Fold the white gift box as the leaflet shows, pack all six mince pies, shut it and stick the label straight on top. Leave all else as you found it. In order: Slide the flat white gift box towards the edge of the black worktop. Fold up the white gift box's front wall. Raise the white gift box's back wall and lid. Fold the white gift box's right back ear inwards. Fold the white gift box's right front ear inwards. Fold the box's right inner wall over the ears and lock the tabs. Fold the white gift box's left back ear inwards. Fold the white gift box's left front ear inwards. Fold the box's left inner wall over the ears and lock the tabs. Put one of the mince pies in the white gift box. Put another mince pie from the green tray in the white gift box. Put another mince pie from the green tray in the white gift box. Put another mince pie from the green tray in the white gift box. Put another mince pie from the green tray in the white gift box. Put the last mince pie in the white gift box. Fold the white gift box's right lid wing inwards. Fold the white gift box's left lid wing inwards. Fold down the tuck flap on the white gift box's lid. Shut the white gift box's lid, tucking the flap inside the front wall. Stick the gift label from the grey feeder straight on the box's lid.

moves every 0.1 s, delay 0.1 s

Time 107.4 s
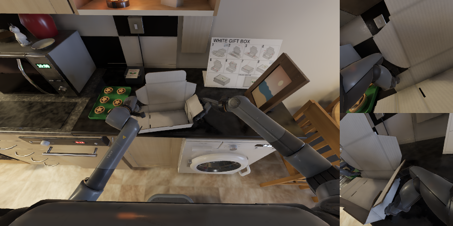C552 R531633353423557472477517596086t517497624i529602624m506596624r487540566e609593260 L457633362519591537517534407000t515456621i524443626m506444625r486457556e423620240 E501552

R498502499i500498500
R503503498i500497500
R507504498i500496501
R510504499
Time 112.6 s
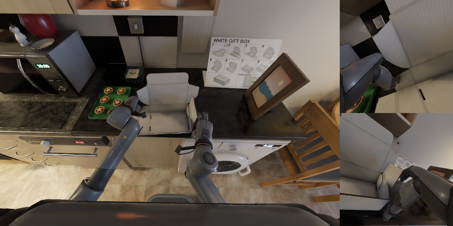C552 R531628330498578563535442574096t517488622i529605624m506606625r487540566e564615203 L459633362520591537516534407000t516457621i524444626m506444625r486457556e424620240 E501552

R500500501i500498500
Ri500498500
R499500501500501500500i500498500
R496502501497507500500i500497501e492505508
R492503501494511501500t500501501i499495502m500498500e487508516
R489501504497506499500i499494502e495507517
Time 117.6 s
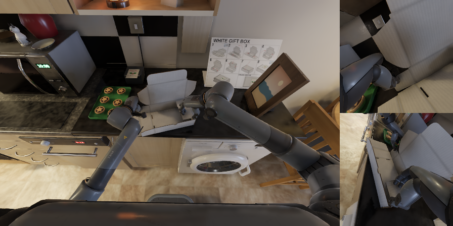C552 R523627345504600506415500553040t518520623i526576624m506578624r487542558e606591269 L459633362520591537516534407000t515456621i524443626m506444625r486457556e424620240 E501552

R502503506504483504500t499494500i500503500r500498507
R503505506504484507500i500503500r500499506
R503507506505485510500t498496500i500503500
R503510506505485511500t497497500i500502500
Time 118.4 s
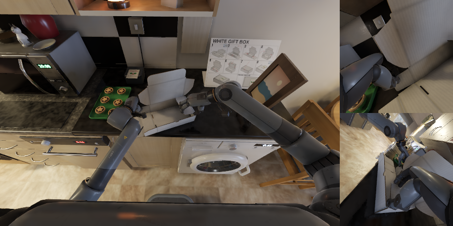C552 R524625350478596518403476507049t521515623i527581625m506579624r487540567e608588271 L459633363519591537516534407000t515456621i524443626m506444625r486457556e424620242 E501552

R499522509503490509500t491496501i500499500
R498522508t491495501
hold
R496522507499498503500t491493501
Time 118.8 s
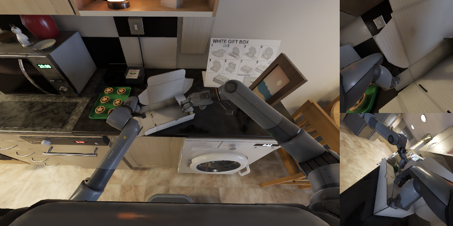C552 R524625352468593519405468493046t519517623i527580625m506580624r487540567e606590272 L458633363519591537517534408000t515457621i524443626m506445625r486457556e423620242 E501552

Rt491492501
Rt490491500
R497519507498502503500t490491500
R497515507497506503500t490490500m500501501
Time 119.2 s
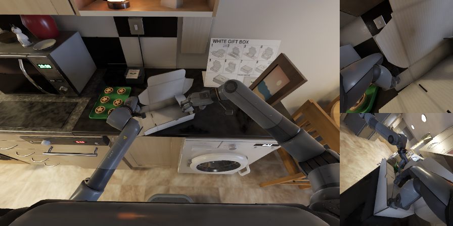C552 R524625352468593519405469493046t519517624i527580625m506579624r487540567e606590273 L458633363519591537517534408000t516457621i524443626m506445625r486457556e424620242 E501552

R498511507496508502500
R500508506496508502500 Lt504472485i498521491m500513494
R501507506495510501500m500501500 L503506504
R501507506492514499500t498491500i500502500m500503500
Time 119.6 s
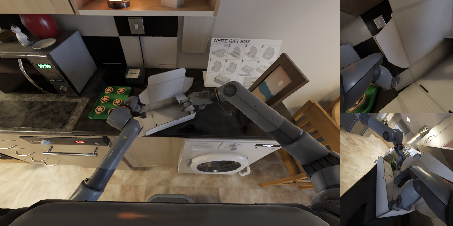C552 R523624351470594518405469506051t511513624i527580625m506580625r487540567e608589269 L459633362520591537517534408000t516457621i524443626m506445625r486457556e424620240 E501552

R500507507491515499500t500490500i500503500m500504500
R500507508492515500500t502490500 L503505502
R501507508492515500500t503488499i500504500m500506500
R501507507492514500500t502490499
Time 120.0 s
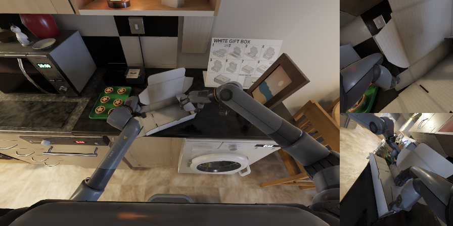C552 R523624353476596513408473529058t512509624i527582625m506584625r487540567e608589269 L459633363519591537517534408000t515456621i524443626m506445625r486457556e424620241 E501552

R501506506493510499500t503489499
R501505505494505496500t504501500i500499500m500497499r500500499
R500502506495499492500t503513500i500495500m500492499r500500497 L502505501
R499499505496494489500t502525499i499489499m500487498
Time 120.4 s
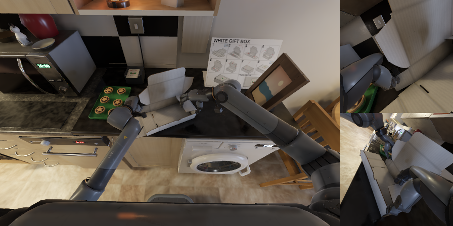C552 R523625355480598507413480544070t515500623i527585625m506588624r487540567e607588271 L459633362519591537517534407000t515456621i524443626m506445625r486457556e424620240 E501552

R499497505499491489500t502533497i499485499m500484498r500500497
R501498505500488491500t500496500i500504500m500503501r500500502
R501499506502485495500t499486501i501509501m500509502r500500503
R502501507504483498500t499483501i501512501
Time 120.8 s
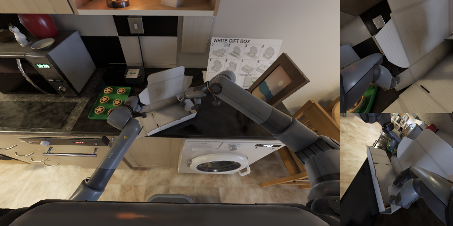C552 R524624356495600502406495532033t518526623i526576624m506575623r487540564e604584279 L459633362520591537516534407000t515456621i524443626m506444625r486457556e424620240 E501552

R501502507504481500500i500505500m500505501
R501502508504481500500t500501500i500498500m500502501
R500502508504483502500i500496500
R500503507504484505500
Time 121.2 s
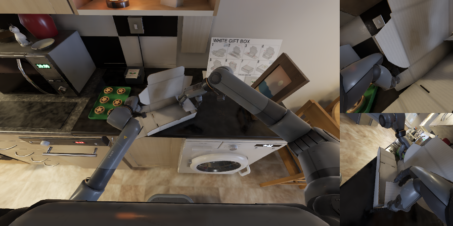C552 R524625359495600507400495505059t516510624i527586625m506583625r487540567e600583284 L459633362520591537517534407000t515456621i524443626m506445625r486457556e424620240 E501552

R501506506503486509500i500497500m500500499
R502508506503488512500m500499500
R503508506503489514500m500499500
R502510506502490515500t500501500i500499500
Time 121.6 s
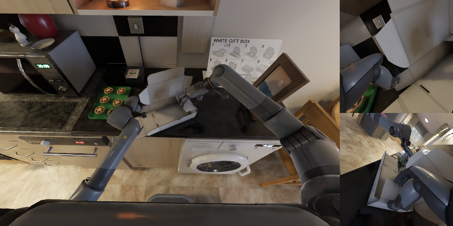C552 R524626362480597510403482483056t517511624i527583625m506583624r487540567e597584286 L459633362520591537516534407000t515456621i524443626m506445625r486457556e424620240 E501552

R500509505501492512500t501506499i500497499m500497499r500500498
R500506503500495507500t501509499r500500497
R500503502500498503500i499494500m500497500
Rt500510500i499492500m500497500r500500497
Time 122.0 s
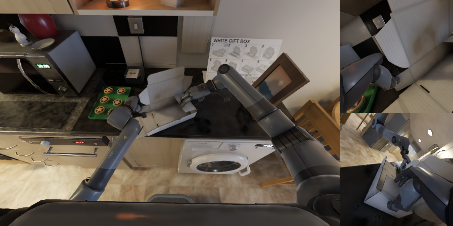C552 R524628363463592509410466471056t517511623i527586624m506581624r487540565e592587287 L459633362520591537517534407000t515456621i524443626m506444625r486457556e424620240 E501552

R499502501500500500500r500500497
Rt500508500i499493500m500498500r500500497
R499503502i499491500r500500497
R500505510499495500500t500514499i499488500m500496499r500501498 L501505500
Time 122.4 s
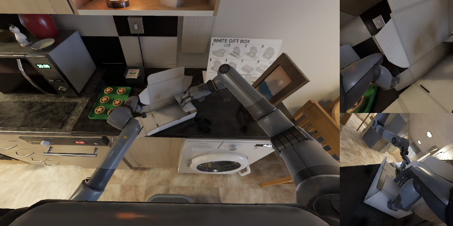C552 R524628364462592509411466470055t517511624i527587625m506580624r487540561e592587288 L459633362520591537516534407000t515456621i524443626m506444625r486457556e424620240 E501552

R501509519498490500500t500515499m500495499 L501505500501500501500
R500511517497490497500t501516498i499487499m500495499
R499512509498493492500t502516498i499486499 L501506501501501501500
R499512503504497490500t502515498i499489499m500494500
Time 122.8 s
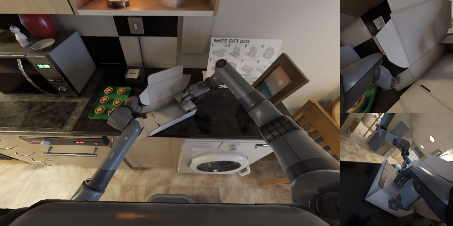C552 R524631369462592503414466461045t516518623i527582625m506577623r487541559e583583296 L459633362519591538517535408000t515456621i524443626m506444626r486457556e424620239 E501552

R498514499510500490500t500511498m500494499
R498516497515502492500t500504500i500496500m500496500r500500501 L501505500499500500500
R498515497517503494500t501504500m500499500
R498514497517502495500t502507499i500497500m500497500e522510479 Lt506473485
